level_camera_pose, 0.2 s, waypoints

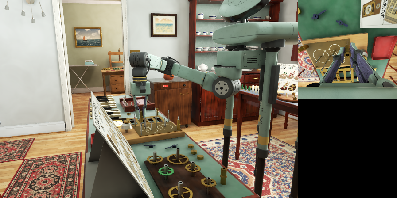R -42 279 954, 0 100 0, -98 0 -18, 15. Base. Camera 415, 0 22 98, 100 2 0
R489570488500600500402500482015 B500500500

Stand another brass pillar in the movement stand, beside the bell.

R489572488500600500400500492000
